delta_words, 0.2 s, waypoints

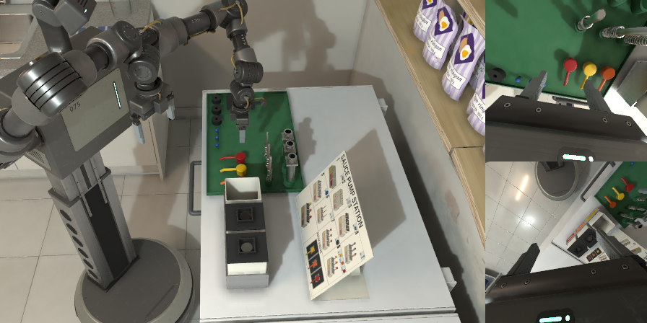R -236 892 944, 0 100 0, 58 0 82, 110. L -1 1284 1326, 0 100 -1, 5 -1 -100, 72. Base. Camera 1434, 0 74 67, 100 0 0

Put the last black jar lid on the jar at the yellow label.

R right 0 L left 2 down 12 away 58 tipaway 0 B500500500
